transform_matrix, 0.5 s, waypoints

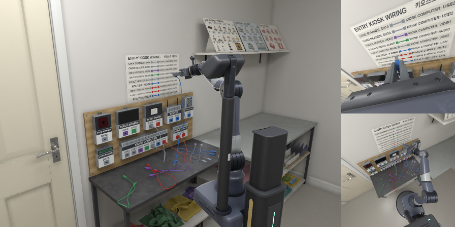R 623 19 628, 87 42 -24, 43 -90 -2, 11. Base. Camera -828 842 820, 85 -46 -27, -48 -88 0
matrix: 0.228 0.428 0.874 0.623 0.087 -0.903 0.420 0.019 0.970 -0.019 -0.243 0.628; gripper: 0.011
base: 0.000 0.000 0.000

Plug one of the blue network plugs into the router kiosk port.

matrix: 0.528 0.337 0.779 0.668 -0.260 -0.810 0.526 -0.074 0.808 -0.480 -0.340 0.481; gripper: 0.000
